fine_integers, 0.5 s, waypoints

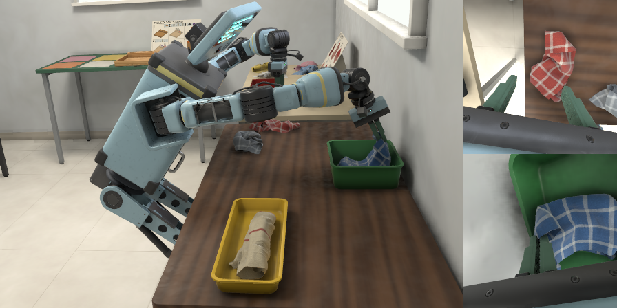R 757 -254 124, 43 1 -90, -90 1 -43, 3. L 436 283 161, 1 0 -100, -19 -98 0, 70. Base. Camera 475 -1737 645, -12 93 -35, 99 11 -6
75717,-25389,12374,-19700,19784,-4367,335,43580,28333,16106,-31240,3073,-86,7027,0,0,0

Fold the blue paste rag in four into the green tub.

76341,-25414,11665,-19683,19775,-4404,365,43614,28357,16087,-31221,3206,-66,7026,0,20,-1
